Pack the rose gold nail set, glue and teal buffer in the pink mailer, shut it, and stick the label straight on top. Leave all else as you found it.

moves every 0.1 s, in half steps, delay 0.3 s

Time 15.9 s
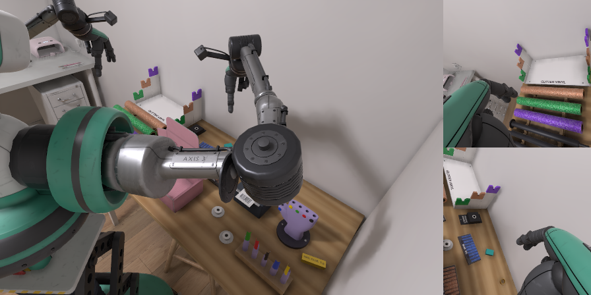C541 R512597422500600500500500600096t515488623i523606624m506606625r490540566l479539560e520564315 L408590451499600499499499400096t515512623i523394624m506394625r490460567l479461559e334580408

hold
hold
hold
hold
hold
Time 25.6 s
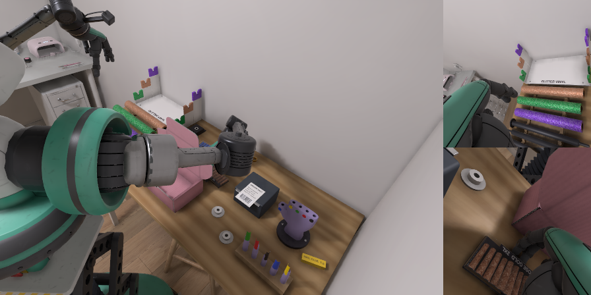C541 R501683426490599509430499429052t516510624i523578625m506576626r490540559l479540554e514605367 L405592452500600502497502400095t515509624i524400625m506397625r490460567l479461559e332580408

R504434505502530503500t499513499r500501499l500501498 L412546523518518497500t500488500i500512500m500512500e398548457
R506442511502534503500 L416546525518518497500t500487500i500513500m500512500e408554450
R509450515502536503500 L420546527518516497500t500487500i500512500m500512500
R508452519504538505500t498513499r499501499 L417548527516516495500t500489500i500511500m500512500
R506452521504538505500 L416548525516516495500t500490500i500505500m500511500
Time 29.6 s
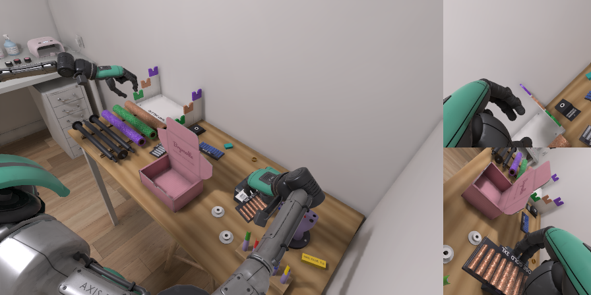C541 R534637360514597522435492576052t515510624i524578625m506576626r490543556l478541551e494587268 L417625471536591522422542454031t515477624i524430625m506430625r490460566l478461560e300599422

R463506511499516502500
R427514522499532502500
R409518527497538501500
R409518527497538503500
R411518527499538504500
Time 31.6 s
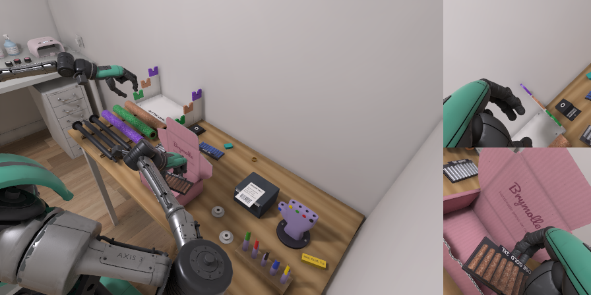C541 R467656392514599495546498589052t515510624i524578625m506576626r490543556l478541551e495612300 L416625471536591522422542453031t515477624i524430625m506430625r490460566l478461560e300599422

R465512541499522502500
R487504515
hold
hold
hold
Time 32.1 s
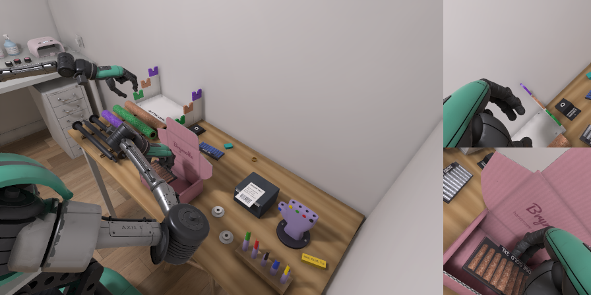C541 R457660405510599490567500575052t515510624i524578625m506576626r490543556l478541551e485621321 L416625471536591522422542453031t515477624i524430625m506430625r490460566l478461560e300599422

hold
R518516510
R533536515500502500500e504498495
R532554513
R518562508
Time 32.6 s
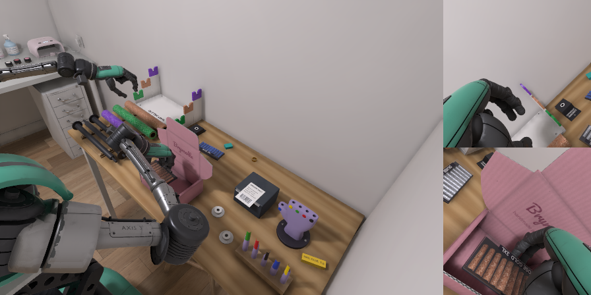C541 R458661405510599491566500575052t515510624i524578625m506576626r490543556l478541551e485621321 L416625471536591522422542453031t515477624i524430625m506430625r490460566l478461560e300599422

R509568505
R501568503
R500556500
R499540497t501510500m500492498
R500520500t500503500i500499500m500497499
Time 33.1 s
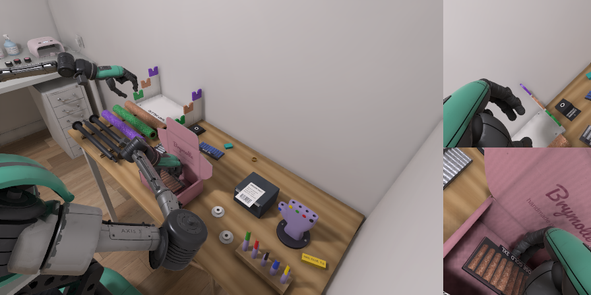C541 R463679408510599490567501574052t515510624i524578625m506576626r490543556l478541551e484625319 L416625471536591522422542453031t515477624i524430625m506430625r490460566l478461560e300599422

R500508500t500499500i500501500m500501500
R500500500t499499500i500502500m500501500
Rt499499500i500503500m500502500
Rt500498500i500503500m500502500
Rt500497500i500504500m500503500
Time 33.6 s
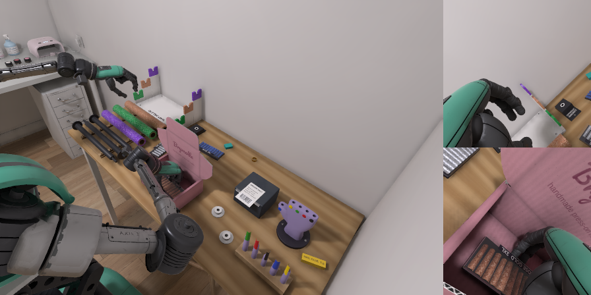C541 R463683408510599490567500574055t516508624i524579625m506577626r490543556l478541551e482627319 L416625471536591522422542453031t515477624i524430625m506430625r490460566l478461560e300599422

Rt500498500m500504500r500499501l500499501
Rt500501500m500505500r500499502
Rt500503500i500501500r500498506l500499504
Rr500499504l501499504
Rl501499506
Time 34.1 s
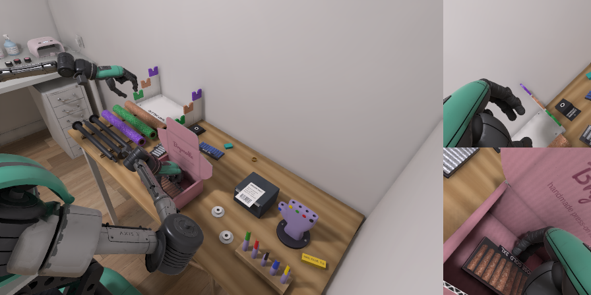C541 R463683408510599490567500574062t515506624i524583625m506582626r490542557l478541551e483627319 L416625471536591522422542453031t515477624i524430625m506430625r490460566l478461560e300599422

Rr500498503
Rr500498503l501500503
R500488500t499501500r500499503l500500502
R500462500e511484506
R497432495r500501502l500500501e515476505
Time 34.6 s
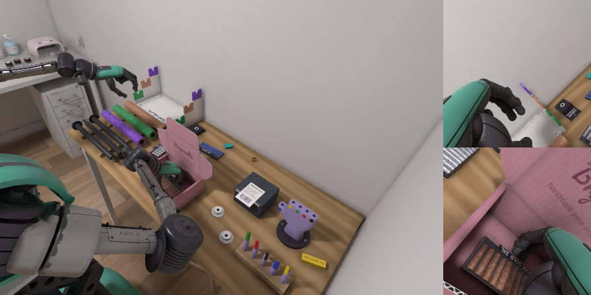C541 R463683408510599490567500574061t516508624i524584625m506584626r490539563l479539558e483627319 L416625471536591522422542453031t515477624i524430625m506430625r490460566l478461560e300599422

R494410487e518474504
R500406475t500504500i500496500m500495500e521472492
R524422453t500505500i500495500e531468464
R547440435t500505500i500495500m500494500e537464434
R562458426t500504500i500495500m500495500e536460415
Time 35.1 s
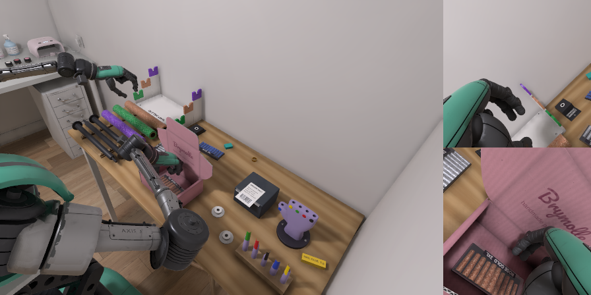C541 R463664404510599491567500574056t515511624i524582625m506582626r490540566l478539560e487621318 L416625471536591522422542453031t515477624i524430625m506430625r490460566l478461560e300599422

R571470425t500504500e531456405
R578476429t500501500i500499500m500498499e524450401
R581478432t500506500i500497500m500497499r500500499l501500499e516446400
R585480435500502500500t500500499i500499500m500500499r500500501l501500500e509440404
R586482438t500501500m500501500e502434412
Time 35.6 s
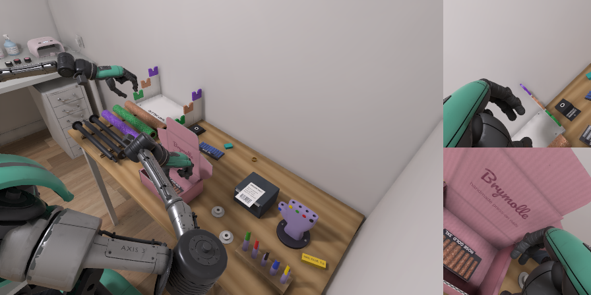C541 R480654385510599491567500574045t515516625i524576625m506575625r490540566l478539560e495610296 L417625471536591522422542454031t515477624i524430625m506430625r490460566l478461560e300599422

R590482443i500501500r500500501e495436418
R595480449
R597480456
R599482461
R600482464
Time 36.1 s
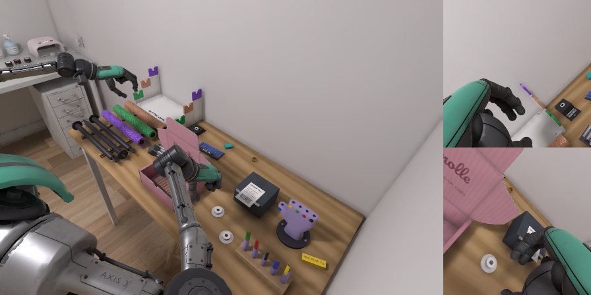C541 R501650371510599491567500574043t515517624i524576625m506576625r490540566l479539560e495594273 L416625471536591522422542453031t515477624i524430625m506430625r490460566l478461560e300599422

R602482466
R601482468
R602484466499498497500
R600486464499496497500
R601488462501496498500
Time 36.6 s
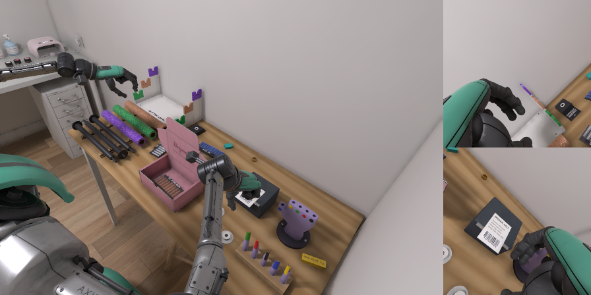C541 R530644361510599491567500574043t515518624i524576625m506576625r490540566l479539560e492586264 L416625471536591522422542454031t515477624i524430625m506430625r490460566l478461560e300599422

R600490459500494500500
R598490459500492500500
R599492457501492498500
R599496457501492498500
R597504456501492498500
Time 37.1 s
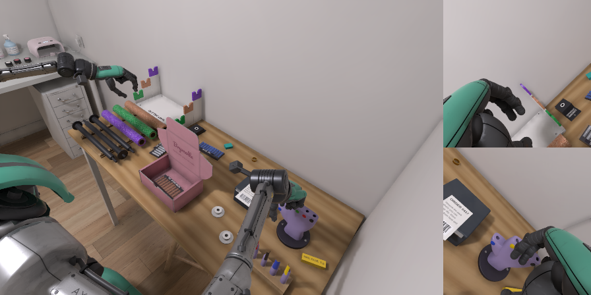C541 R556641350510599491563501578043t515518624i524576625m506576625r490540566l479539560e492585264 L416625471536591522422542453031t515477624i524430625m506430625r490460566l478461560e300599422

R589518460499492497500
R569540468499494497500
R547562480
R525574487498498499500
R513578494e503522522
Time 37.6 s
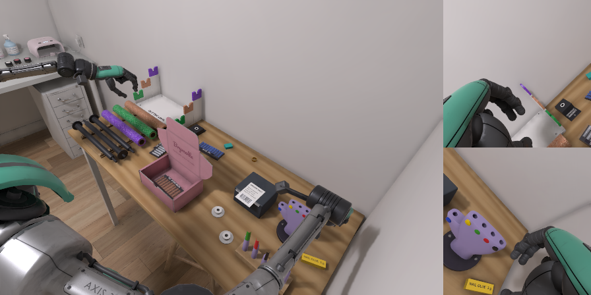C541 R578647341511599492558500582043t515518624i524576625m506576625r490540566l479539560e495591271 L417625471536591522422542453031t515477624i524430625m506430625r490460566l478461560e300599422

R507580498
R504566499501500498500
R501540498
hold
hold
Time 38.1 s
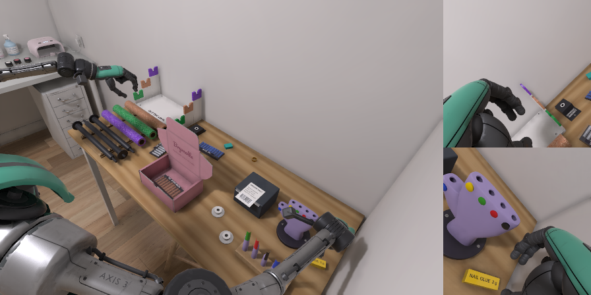C541 R581666340511599492557500582043t515518624i524576625m506576625r490540566l479539560e496598278 L417625471536591522422542453031t515477624i524430625m506430625r490460566l478461560e300599422

hold
hold
R504532501500498500500
R508562501500496500500
R508570501500496500500
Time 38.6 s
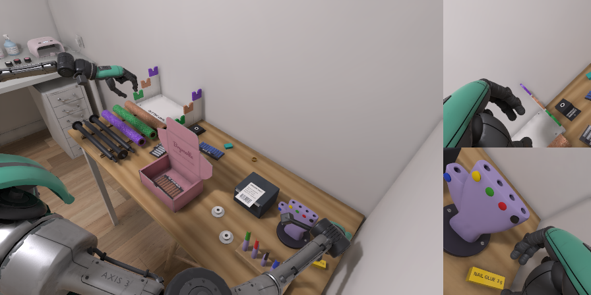C541 R581666340512599492557500582043t515518624i524576625m506576625r490540566l479539560e496599278 L416625471536591522422542453031t515477624i524430625m506430625r490460566l478461560e300599422

R506558500
R503552499
R501542498
R501524498
R501510498498498499500
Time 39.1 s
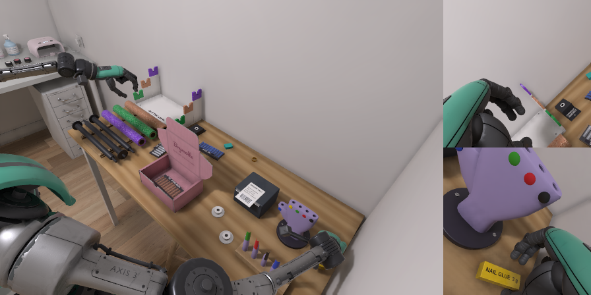C541 R583683340511599493555500584043t515518624i524576625m506576625r490540566l479539560e496607286 L417625471536591522422542453031t515477624i524430625m506430625r490460566l478461560e300599422

hold
Rt500503500i500498500m500498500
Rt500506500i500496500m500496500
Rm500496500
Rt500505500i500496500m500496500
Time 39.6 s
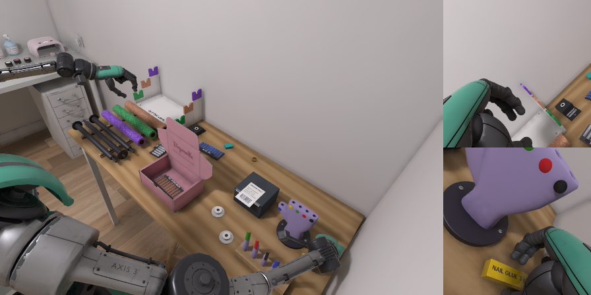C541 R583684340512599493554499584042t515518624i524574625m506575625r490540566l479539560e495609288 L416625471536591522422542453031t515477624i524430625m506430625r490460566l478461560e300599422

Rt500504500m500496500
Rt500504500i500496500m500496500
Rt500505500m500496500
Rt500505500m500496500
Rt500505500i500495500m500496500
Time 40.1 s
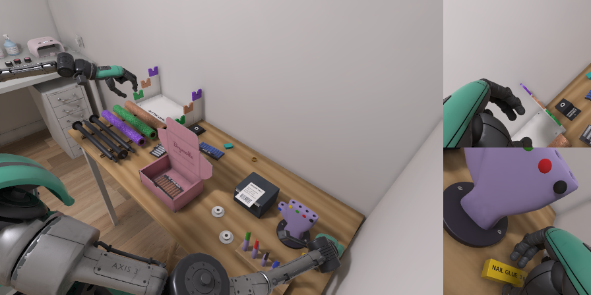C541 R584684341513599494554499584030t515526625i524573625m506569625r490540566l479539560e495609288 L416625471536591522422542453031t515477624i524430625m506430625r490460566l478461560e300599422

Rt500505500m500495500
Rt500499500m500501500
Ri500494500
hold
Ri500494500
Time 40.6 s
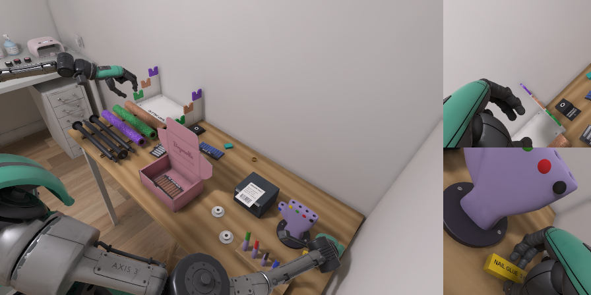C541 R584683341513599494555498584025t515529625i524572626m506566626r490540566l479539560e495609288 L416625471536591522422542453031t515477624i524430625m506430625r490460566l478461560e300599422

Ri500492499
Ri500492499
Ri500491499
hold
Ri500493500
Ri499493500
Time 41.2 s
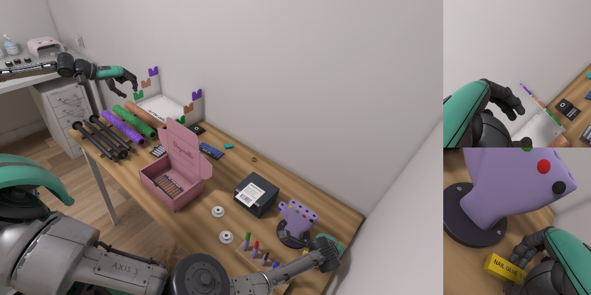C541 R584683341513599494555498584024t515528625i524567626m506567625r490540566l479539560e495609288 L416625471536591522422542453031t515477624i524430625m506430625r490460566l478461560e300599422

Ri499492499
Ri499490499
Ri500491499
Ri500493499
Rt500506498i499495498m500498499r500500499
